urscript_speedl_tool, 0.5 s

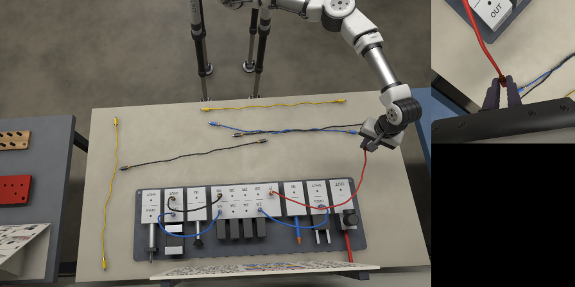R 464 980 326, -3 100 -9, -87 2 48, 14. Base. Camera 1110, -4 94 33, 100 4 0

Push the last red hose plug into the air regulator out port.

speedl(in_tool([0.125, 0.072, -0.007, 0.25, 0.99, -0.62]), a=5)
rq_move(255)
set_base([0.000, 0.000, 0.000])
